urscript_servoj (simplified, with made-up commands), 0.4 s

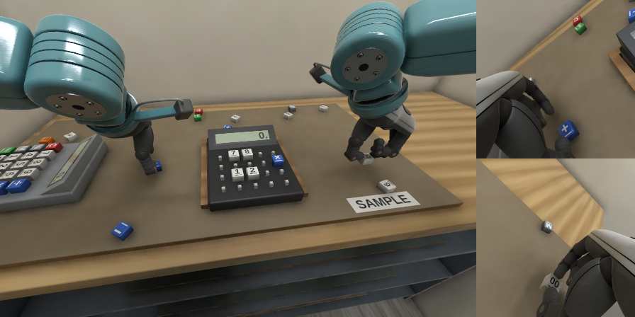R joints 154 31 -121 108 101 -106 143, 539 -247 905, 0 0 -100, 15 -99 0, 7, tips 18 31 107, 18 61 108, 7 43 69. L joints 149 38 -109 122 81 -88 104, 550 173 894, 0 0 -100, -92 -40 0, 21, tips 16 -22 107, 17 -72 108, 7 -43 74. Torso joints 85. Base. Head 0 40. Camera 265 0 1141, 76 0 -64, 0 -100 0
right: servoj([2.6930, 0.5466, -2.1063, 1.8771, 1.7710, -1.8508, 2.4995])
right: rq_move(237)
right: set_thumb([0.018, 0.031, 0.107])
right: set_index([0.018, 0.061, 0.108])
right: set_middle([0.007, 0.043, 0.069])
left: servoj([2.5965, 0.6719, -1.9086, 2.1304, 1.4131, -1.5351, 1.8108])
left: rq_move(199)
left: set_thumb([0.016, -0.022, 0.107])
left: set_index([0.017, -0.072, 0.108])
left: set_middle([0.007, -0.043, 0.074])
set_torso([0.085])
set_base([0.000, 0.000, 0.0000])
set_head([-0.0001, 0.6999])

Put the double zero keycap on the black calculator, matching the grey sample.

right: servoj([2.7633, 0.4979, -1.9059, 2.0576, 1.7069, -1.7032, 2.1242])
right: rq_move(255)
right: set_thumb([0.018, 0.032, 0.105])
right: set_index([0.019, 0.057, 0.105])
right: set_middle([0.007, 0.043, 0.065])
left: servoj([2.5947, 0.6696, -1.9098, 2.1293, 1.4117, -1.5343, 1.8119])
left: rq_move(198)
left: set_index([0.016, -0.073, 0.108])
left: set_middle([0.007, -0.043, 0.075])
set_head([-0.0015, 0.7006])
